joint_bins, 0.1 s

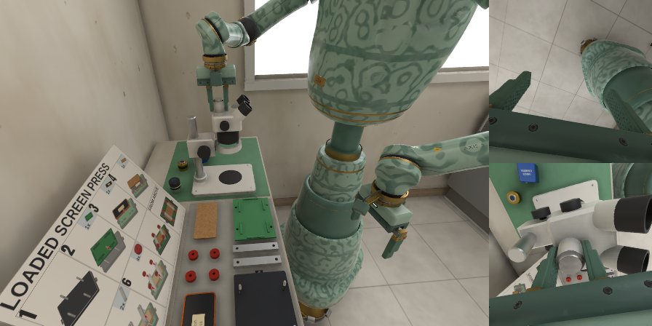R joints 55 19 -66 91 99 -123 25, 438 -75 1061, 0 1 -100, -98 19 0, 34. L joints -35 43 -15 113 46 -77 51, 138 338 847, 0 0 -100, 0 -100 0, 110. Torso joints 526. Base. Camera 536 637 1340, -20 -80 -57, -97 25 -2

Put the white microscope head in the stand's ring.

127 128 128 128 127 129 127 55 128 128 128 128 128 128 128 255 128 128 128 128
